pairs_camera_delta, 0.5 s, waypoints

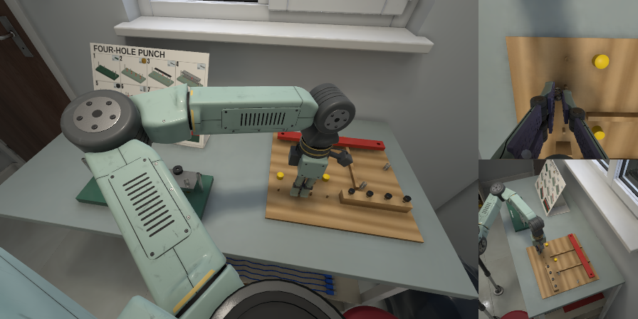R 161 77 555, 0 69 73, 16 -72 68, 10. Base. Camera 505, 0 -69 -73

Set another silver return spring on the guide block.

position x=-46 y=-59 z=-58 grip=-3 | base forward=+0 left=+0 turn_left=+0.0
